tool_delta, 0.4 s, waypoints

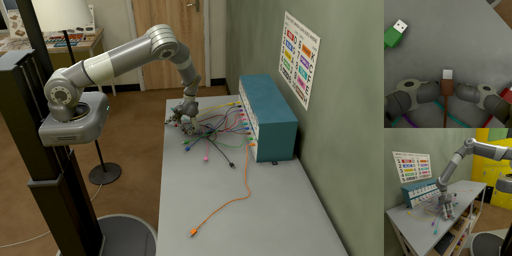R -81 884 1296, -16 98 -13, -69 -2 72, 17, tips 0 -21 158, 30 122 159, 0 19 160, -30 124 157. Base. Camera 893, -3 55 83, 100 5 0

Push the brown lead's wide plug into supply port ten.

R500500500500500500489t500505500i500503498m500495500r500499501 B500500500
